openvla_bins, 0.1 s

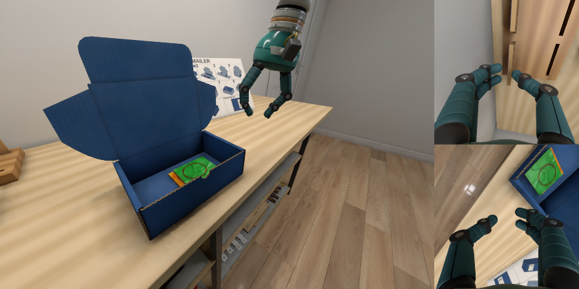R 99 -83 345, -17 86 49, -98 -15 -9, 30, tips 0 -24 145, 12 22 147, -12 23 146. L -698 -16 263, -10 80 59, 70 48 -53, 16, tips 0 17 146, 12 -16 147, -12 -16 147. Base. Head 0 30. Camera 248, 0 -87 -50

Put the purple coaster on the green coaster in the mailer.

128 128 128 128 128 128 61 128 128 128 128 128 128 128 128 128 128 136 132 127 128 127 57 128 128 128 128 128 128 128 128 128 128 128 128 128 128
